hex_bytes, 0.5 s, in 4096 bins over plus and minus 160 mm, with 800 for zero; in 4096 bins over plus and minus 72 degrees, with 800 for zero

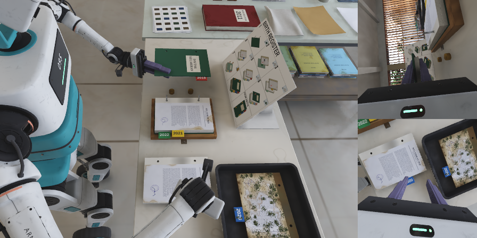R 98 778 232, 13 97 22, 88 -1 -48, 64. L -16 759 785, 92 1 -39, -1 100 -1, 16. Base. Camera 1656, 4 81 58, 100 -5 0

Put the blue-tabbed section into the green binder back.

74E6B085788B7FB60380D800800800800800800FFF800800800
